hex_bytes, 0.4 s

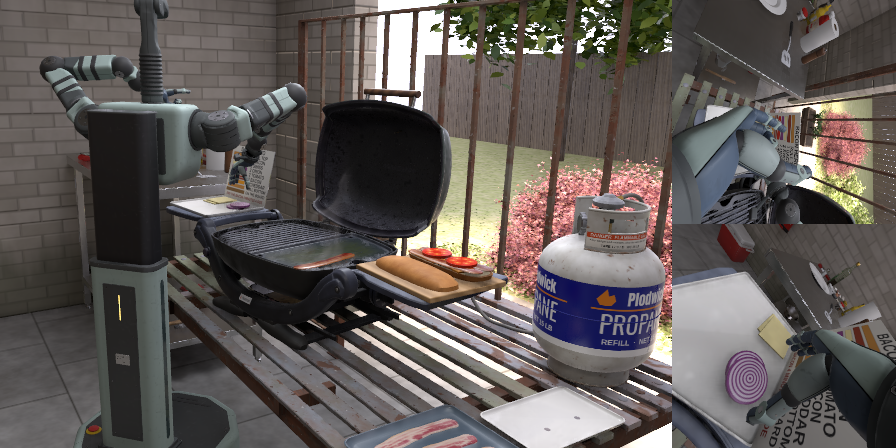R -350 425 2331, -1 100 1, -65 -2 76, 81, tips 13 -16 100, 18 95 101, 3 96 102, -11 96 99. L -540 113 2328, 89 -1 46, 28 -77 -58, 39, tips 12 -4 104, 13 -74 105, 6 -37 62, -8 -34 55. Base. Camera 772, 1 24 97, 100 -2 0

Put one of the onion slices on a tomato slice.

800835A607F97F184C000800800800800800800800800800800800800800800800800800800835800800800800800800800800800800800800800800800
